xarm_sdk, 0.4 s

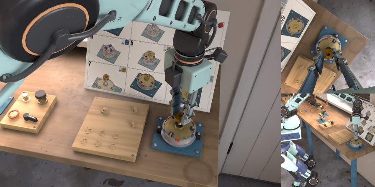R 543 -207 863, 1 0 -100, -38 -93 -1, 29. Camera 86 -389 1415, 59 40 -71, 55 -84 -1
arm.set_servo_cartesian([543.3, -207.3, 863.3, -179.7, -0.2, -22.1])
arm.set_gripper_position(178)

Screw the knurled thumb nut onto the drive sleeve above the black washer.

arm.set_servo_cartesian([543.5, -208.3, 861.5, -179.7, -0.3, -21.4])
arm.set_gripper_position(0)
